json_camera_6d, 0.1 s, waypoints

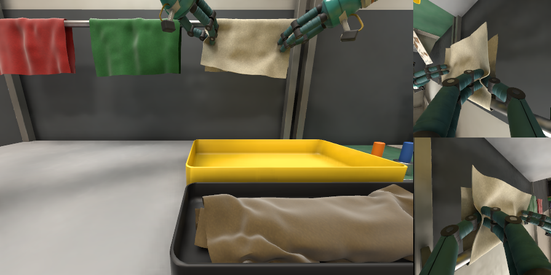R 226 -267 417, -65 24 72, -71 15 -69, 0, tips 0 -7 147, 12 6 149, -12 5 148. L 10 -282 408, 66 24 71, -70 -16 70, 0, tips 0 8 147, 12 -5 148, -12 -5 148. Base. Head 0 13. Camera 135, 0 -98 -22
{"right": {"position": [0.226, -0.267, 0.417], "rotation": [0.273, 0.959, -0.072, -0.708, 0.150, -0.690], "gripper": 0.000, "thumb": [0.000, -0.007, 0.147], "index": [0.012, 0.006, 0.149], "middle": [-0.012, 0.005, 0.148]}, "left": {"position": [0.010, -0.282, 0.408], "rotation": [-0.283, 0.957, -0.062, -0.699, -0.161, 0.697], "gripper": 0.000, "thumb": [0.000, 0.008, 0.147], "index": [0.012, -0.005, 0.148], "middle": [-0.012, -0.005, 0.148]}, "base": [0.000, 0.000, 0.000], "head": [0.001, 0.219]}

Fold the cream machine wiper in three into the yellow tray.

{"right": {"position": [0.225, -0.266, 0.417], "rotation": [0.273, 0.959, -0.073, -0.710, 0.150, -0.689], "gripper": 0.000, "thumb": [0.000, 0.001, 0.143], "index": [0.012, -0.001, 0.145], "middle": [-0.012, -0.001, 0.145]}, "left": {"position": [0.010, -0.282, 0.408], "rotation": [-0.287, 0.955, -0.066, -0.699, -0.162, 0.697], "gripper": 0.000, "thumb": [0.000, -0.002, 0.142], "index": [0.012, 0.001, 0.144], "middle": [-0.012, 0.003, 0.144]}, "base": [0.000, 0.000, 0.000], "head": [0.001, 0.221]}
